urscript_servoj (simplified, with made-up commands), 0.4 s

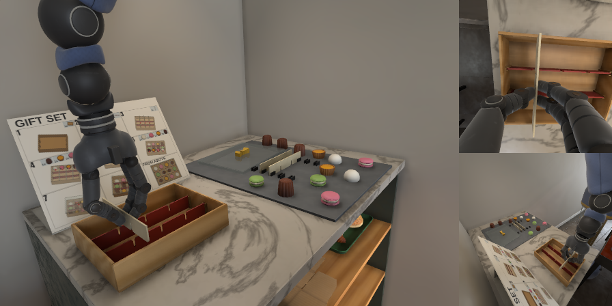R joints -19 133 -29 125 -31 10 -87, 428 -655 946, -6 -4 -100, -83 -55 7, 0, tips 0 -10 176, 15 9 178, -15 9 177. Torso joints 727. Base. Camera 308 -107 1225, -18 -94 -30, -98 21 -6
servoj([-0.3297, 2.3223, -0.5035, 2.1860, -0.5476, 0.1702, -1.5258])
rq_move(255)
set_thumb([0.000, -0.010, 0.176])
set_index([0.015, 0.009, 0.178])
set_middle([-0.015, 0.009, 0.177])
set_torso([0.727])
set_base([0.000, 0.000, 0.0000])

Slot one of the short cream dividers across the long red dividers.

servoj([-0.3688, 2.2913, -0.4871, 2.1751, -0.5461, 0.1369, -1.5280])
set_thumb([0.000, 0.012, 0.163])
set_index([0.015, -0.010, 0.169])
set_middle([-0.015, -0.008, 0.169])
set_base([0.000, 0.000, 0.0001])
